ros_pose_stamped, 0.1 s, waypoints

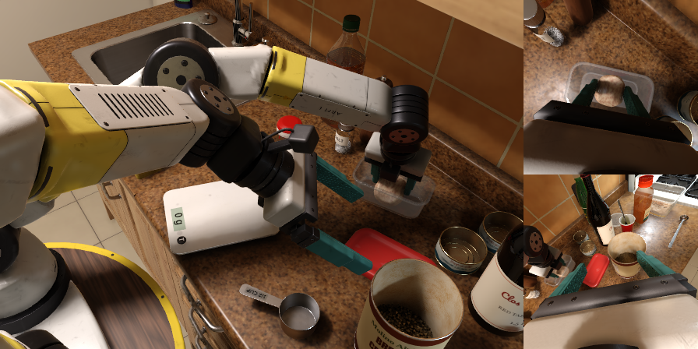R 511 -216 249, 59 -48 -65, -64 -77 -1, 110. L 792 -80 46, 34 15 -93, 40 -92 -1, 58. Camera 188 -447 734, 41 57 -71, 81 -59 0
right_pose: {position: {x: 0.5108, y: -0.2160, z: 0.2488}, orientation: {x: 0.855, y: -0.308, z: 0.394, w: 0.139}}
right_gripper: {position: 0.1098}
left_pose: {position: {x: 0.7918, y: -0.0801, z: 0.0464}, orientation: {x: -0.961, y: -0.199, z: -0.185, w: 0.042}}
left_gripper: {position: 0.0576}

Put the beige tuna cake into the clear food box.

right_pose: {position: {x: 0.5107, y: -0.2160, z: 0.2489}, orientation: {x: 0.854, y: -0.308, z: 0.395, w: 0.139}}
left_pose: {position: {x: 0.7925, y: -0.0808, z: 0.0255}, orientation: {x: -0.961, y: -0.199, z: -0.186, w: 0.041}}
left_gripper: {position: 0.0569}
